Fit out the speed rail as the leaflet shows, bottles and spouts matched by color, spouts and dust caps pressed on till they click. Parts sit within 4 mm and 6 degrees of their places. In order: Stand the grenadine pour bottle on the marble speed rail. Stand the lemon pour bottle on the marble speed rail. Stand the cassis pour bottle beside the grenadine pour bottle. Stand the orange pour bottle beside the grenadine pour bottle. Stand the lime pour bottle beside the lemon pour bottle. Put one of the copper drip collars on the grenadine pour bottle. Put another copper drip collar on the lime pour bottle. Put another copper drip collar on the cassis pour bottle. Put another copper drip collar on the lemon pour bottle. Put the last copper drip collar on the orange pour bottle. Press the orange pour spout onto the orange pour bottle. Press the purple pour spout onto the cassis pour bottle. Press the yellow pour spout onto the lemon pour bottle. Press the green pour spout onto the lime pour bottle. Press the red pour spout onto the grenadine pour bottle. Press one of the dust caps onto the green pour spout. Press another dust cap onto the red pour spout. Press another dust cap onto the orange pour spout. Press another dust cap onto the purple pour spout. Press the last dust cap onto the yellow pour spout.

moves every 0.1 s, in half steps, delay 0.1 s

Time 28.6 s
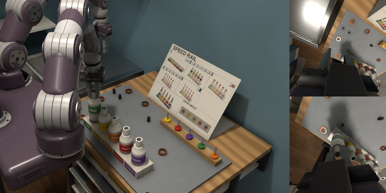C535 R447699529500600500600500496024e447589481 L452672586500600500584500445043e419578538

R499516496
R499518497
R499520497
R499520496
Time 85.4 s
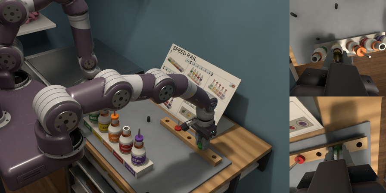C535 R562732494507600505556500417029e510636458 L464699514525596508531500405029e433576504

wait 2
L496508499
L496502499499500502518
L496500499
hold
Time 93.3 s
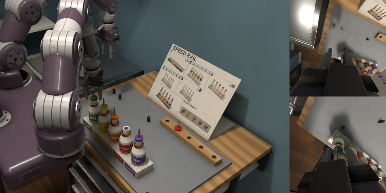C535 R447700529500600509600500497047e447589479 L462672575500600500576500435032e424576532

R503446499 L511552504
R510432495500502500500 L514572507
R532438493500508500500 L518586509503502499500
R559454489498516499500 L520592509
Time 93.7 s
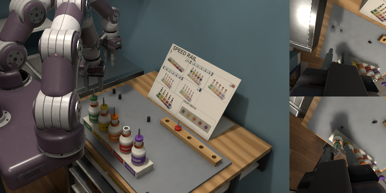C535 R449688529500600510600500495047e447582475 L465685577500600499576500435032e428583536

R582478489498522499500 L520592509502502501500
R598498488500524500500 L520592509500502500500
R603512486500524500500 L520592509501502498500
R603518486500526500500 L518592509
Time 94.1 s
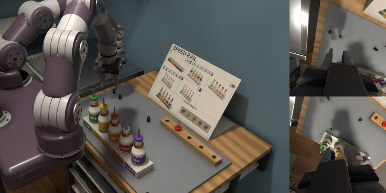C535 R468685527501600509598501479047e455579472 L469706580499600499575500433032e434600542

R600524487499526497500 L516582508503502499500
R598528486499524497500 L514570507
R598532486501522498500 L509548503
R598534486501522498500 L506528502
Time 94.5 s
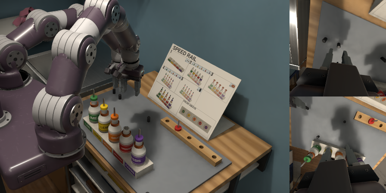C535 R489691525503600508592500462047e467584473 L473724582499600499574500433032e438617545

R598536486501522498500 L503512499
R598538486501522498500
R596540486501520498500 L499498497
R594542487501518498500
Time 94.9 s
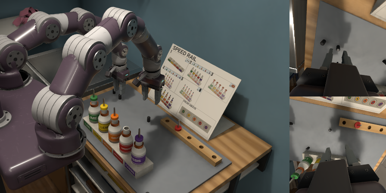C535 R511699523504600507585500447047e480593473 L473726582500600500574500433032e438621545

R594546487501518498500
R591548488501518498500
R582548489501516498500
R569546491501512498500
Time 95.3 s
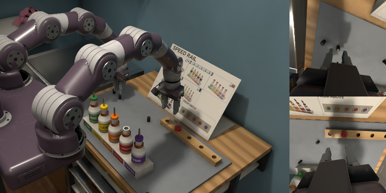C535 R531709521505600506577500437047e492608473 L473726582500600500574500433032e438621545

R545536493501508498500
R524524494
R508512496
hold
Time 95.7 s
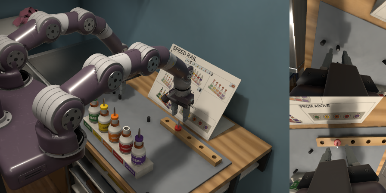C535 R539716520505600506574500433047e497621472 L473726582500600500574500433032e438621545

hold
hold
R501508498
R500522500
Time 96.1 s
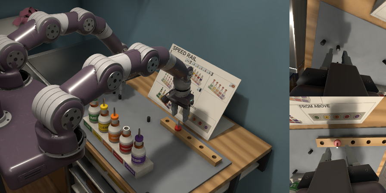C535 R539716520506600506574500433047e497621472 L473726582500600500574500433032e438621545

R497538501503500499500
R497550503
R497550501
R498544499
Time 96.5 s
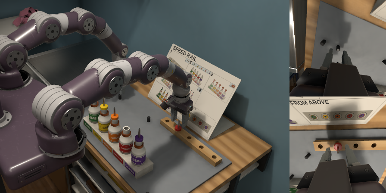C535 R539726521506600507574500433047e498629473 L473726582500600500574500433032e438621545

R499530497
R499516497
R499506497
hold
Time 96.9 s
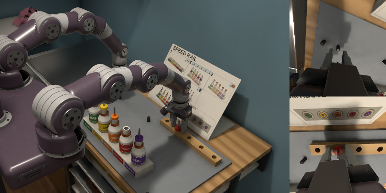C535 R540732521506600507574500433047e498637473 L473726582500600500574500433032e438621545

hold
R497498497500500500460
R497498497500500500460
R499498497500500500468
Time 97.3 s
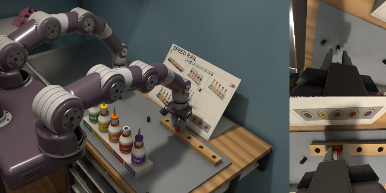C535 R539732521506600507574500433029e497637473 L473726582500600500574500433032e438621545

hold
R498494495
R498482495
R497466497
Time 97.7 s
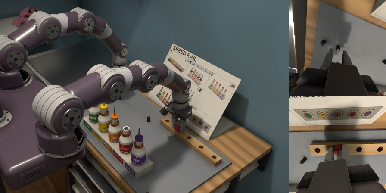C535 R539731521506600507574500433029e498637473 L473726582500600500574500433032e438621545

R490448492
R479436486500498500500
R459432473
R438432459497496501500
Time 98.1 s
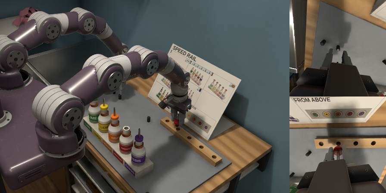C535 R537720520507600508575500434029e497624473 L473726582500600500574500433032e438621545

R426438450497494501500
R423444449499494502500
R421450448499494504500
R420454446497492503500
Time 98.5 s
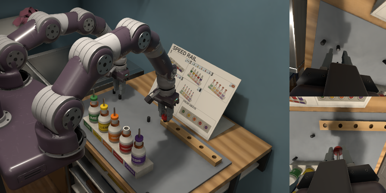C535 R521707510507599508577500437029e490600469 L473726582500600500574500433032e438621545

R418456445497492501500
R418458445499492502500
R418460445499490502500
R417462447497490501500
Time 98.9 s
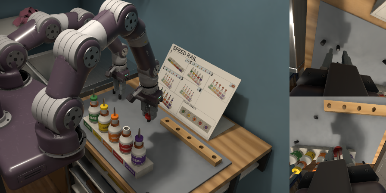C535 R504698498506599508581500441029e480584462 L473726582500600500574500433032e438621545

R424466451497490503500
R433472455499490504500
R451480465499492502500
R469488478
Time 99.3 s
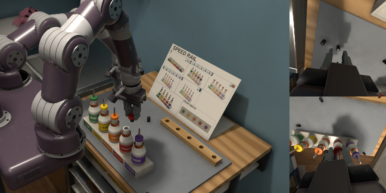C535 R489691488505600508585500447029e470573455 L473726582500600500574500433032e438621545

R486494491497498501500
hold
hold
R499498497
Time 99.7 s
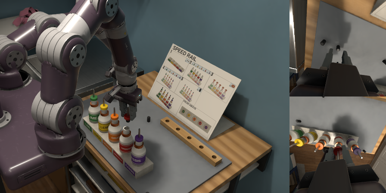C535 R486690487504600507586500449029e468571453 L473726582500600500574500433032e438621545

R498500495 L499498497
R496506492 L501508498
R493514489 L503520499500502500500
R494516487502500501500 L503532499
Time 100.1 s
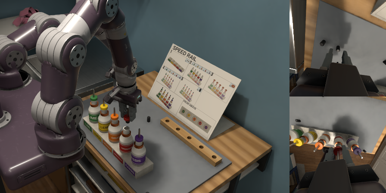C535 R486691486505600507586500449029e468571454 L473728582500600500574500433032e439622545

R494516487 L503538499
R495516490 L501530498
R496516492 L499516497501500498468
R498516495 L499506497
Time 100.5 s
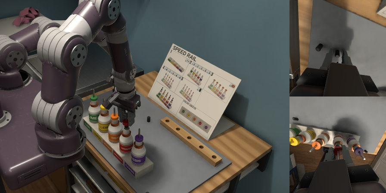C535 R485695484504600508586500449029e469573455 L474735582500600500573500432031e439630546

R499518497
R498518499
R500516500
R499514497
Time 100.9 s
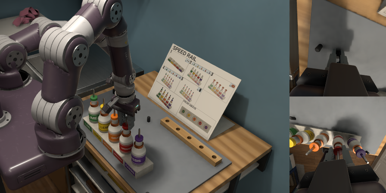C535 R485700484504600508586500449029e470576457 L474735582500600500573500432014e439631546

R499512497
R499514497
R499516497
R499516497500500500500
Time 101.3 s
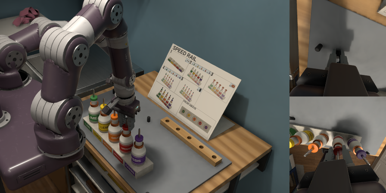C535 R485701484505600508586500449029e471577458 L474735582500600500573500432014e439631546

hold
R499516497
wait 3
L502498501
hold
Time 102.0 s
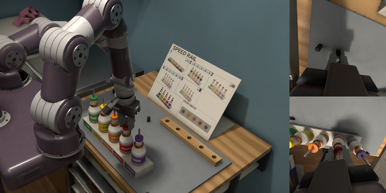C535 R485701484505600508586500449029e471578458 L474735582500600500573500432014e439631546

hold
L500500500
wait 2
R499508497
R499502497500500500518
R499500497
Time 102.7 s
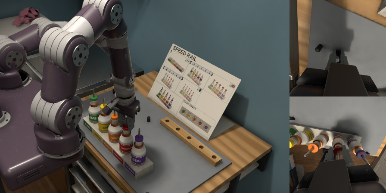C535 R485701484505600508586500449029e471578458 L474735582500600500573500432014e439631546

hold
hold
R497496497 L501496498
R499484497 L499484497
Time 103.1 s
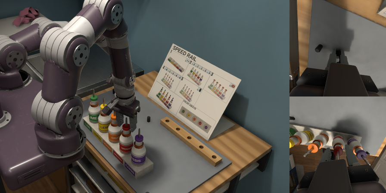C535 R485701484505600508586500449047e470577458 L474735583500600500573500432014e439631546

R500472500 L498468495
R505470510 L491444478500502500500
R510478527500498500500 L483426460
R520498550500496500500 L477422445499504502500
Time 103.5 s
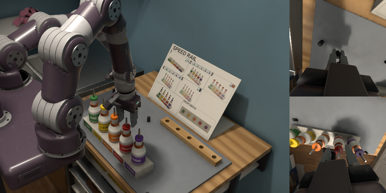C535 R486696486505600508586500449047e469574456 L473727580501600501573500431014e439622545

R530518570500496500500 L474424436499506502500
R533534580500496500500 L472428430497508501500
R533542580500496500485 L471430428497508503500
R533548580 L469432425497508503500
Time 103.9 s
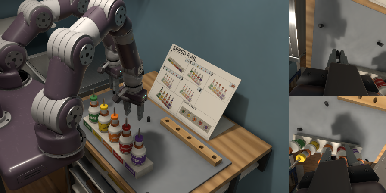C535 R492701501504600507588500452047e472581464 L467711566501600501570500428014e436601538

R532550577503498499500 L468432425497510501500
R532552577 L468434423497512501500
R532552577503498499500 L469436421497512501500
R532554577503498499500 L469438421499512502500
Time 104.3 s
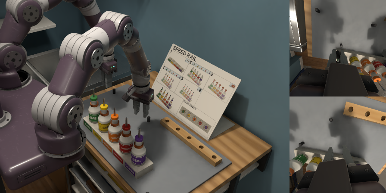C535 R499712519504600507588500453032e477597475 L461697550501600501564500423014e431583527

R532554575503498499500 L468440423499512502500
R529550568 L471444428497512503500
R524542557 L472452435497512503500
R517530542 L481466453497510501500
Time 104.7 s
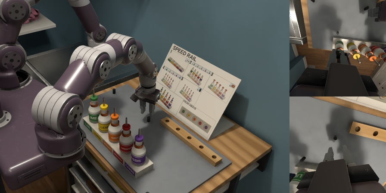C535 R505723535503600506589500454032e480618482 L454684535501600501557500418014e423570515

R510520525503498499500 L487478470
R505510510503498499500 L493490485499502502500
hold
L501498498
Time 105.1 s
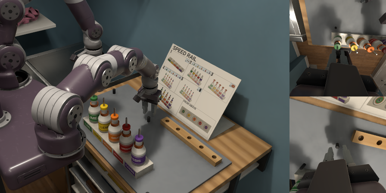C535 R507727539504600507589500455032e481629484 L452681530500600500554500416014e419565509

hold
R499500497 L499500497
R498508499 L496506494
R496520499 L492514493
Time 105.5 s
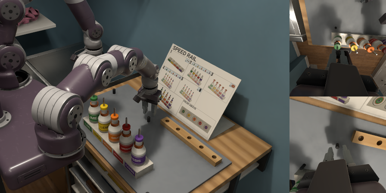C535 R507728540504600508589500455032e481629484 L452681530500600500554500416014e419565509

R496532499 L490516492
R498538499 L490514492
R498530499503498499500 L494512494
R499518497503498499468 L498512495
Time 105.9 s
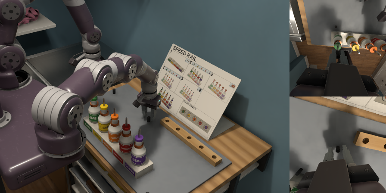C535 R507735540504600507589500455032e480636484 L450684529500600500554500416014e421566510

R499508497 L499512497
L499512497
L499516497
L499518497
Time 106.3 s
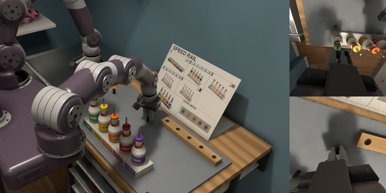C535 R507737540504600508590500456014e480638484 L450687528500600500554500416014e422568511

L501518498
L501516498
L498514499
L498512499
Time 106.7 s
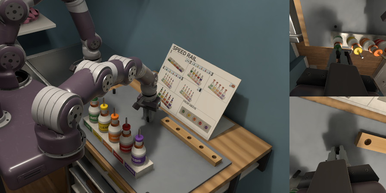C535 R507737540504600508590500456014e480638484 L450691528500600500554501416014e425571513

L499512497
hold
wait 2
L499506497
L499502497498500499518
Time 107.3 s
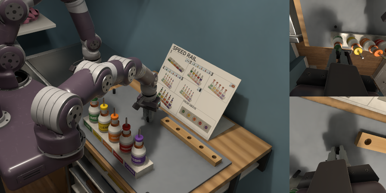C535 R507737540504600508590500456014e480639484 L450691528500600501554501416014e425571513

L499500497
hold
R501500498500500500500
R501498498 L499494497
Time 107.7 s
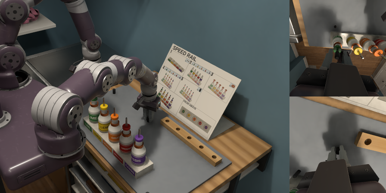C535 R507737540504600508590500456014e480638484 L450692528500600500554500416032e425571513

R499486497 L499480497
R498468495 L499464497
R491442478 L500450500
R483424458500502500500 L500446506
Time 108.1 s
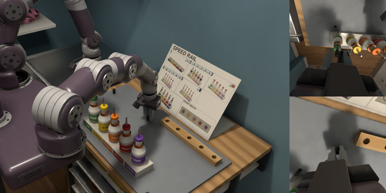C535 R507734540504600508590500456014e480634484 L450688529500600500554500416032e422569512

R476418443 L505468527502496501500
R473424433497502501500 L512498551502490501500
R472430429 L516530574500488500500
R471432426497502503500 L520550588500488500500
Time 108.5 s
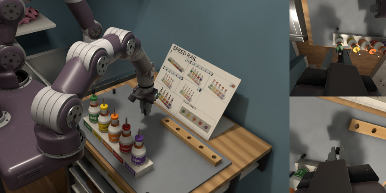C535 R502717529505599510589500454014e479609480 L451681534500600500557500418032e420566513

R469432425 L521560590500492500500
R468434423497502501500 L520562588503496499500
R467434420497504501500 L516564586503496499500
R468436418497504501500 L516566585
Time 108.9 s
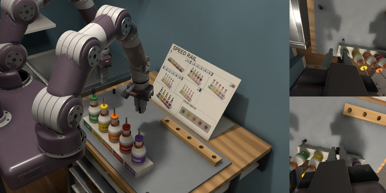C535 R497703513504599509588500453014e475589470 L456693554500600499562499421032e427579527

R468438418 L518568585
R469440421497504501500 L519570583
R471446426 L519570583504502499500
R473454433497504501500 L517570583
